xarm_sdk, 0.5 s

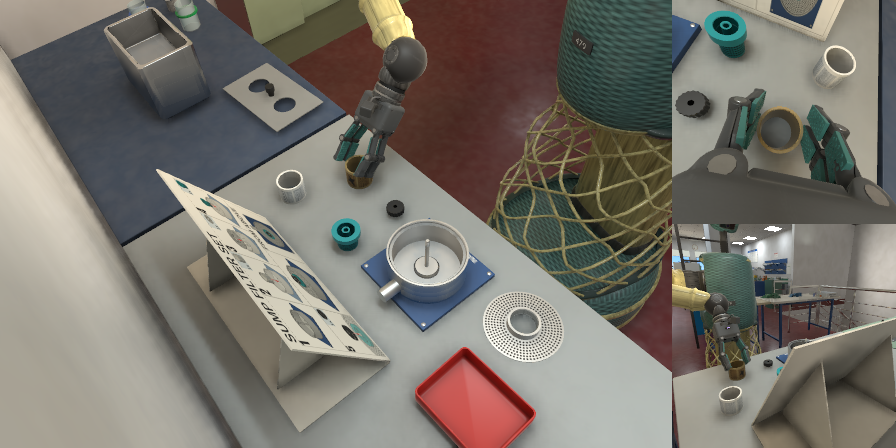R 719 -13 62, 61 20 -76, 31 -95 -1, 57. Camera 958 750 875, -14 -60 -79, -93 36 -11
arm.set_servo_cartesian([718.5, -13.2, 61.5, -179.4, -40.2, 17.4])
arm.set_gripper_position(432)

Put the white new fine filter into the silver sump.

arm.set_servo_cartesian([719.0, -13.9, 76.0, -179.2, -40.0, 17.2])
arm.set_gripper_position(545)
